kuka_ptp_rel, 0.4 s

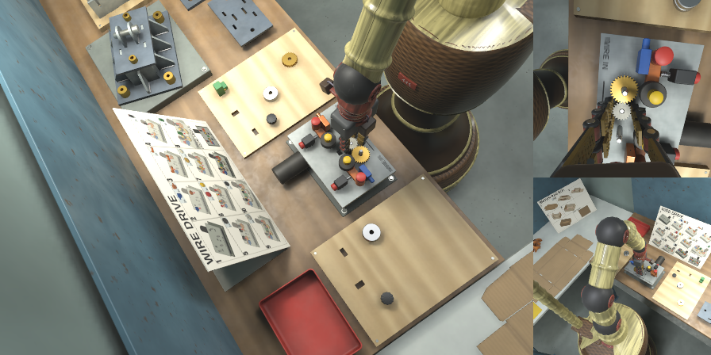R joints -5 7 37 109 0 27 -84, 465 41 64, 0 0 -100, 100 -2 0, 27. Torso joints 268. Camera 776 287 1007, -11 -33 -94, -72 68 -15

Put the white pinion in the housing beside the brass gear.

PTP_REL {A1 0.00, A2 0.00, A3 -0.02, A4 -0.01, A5 -0.05, A6 0.06, A7 0.05}
GRIP(42.3)
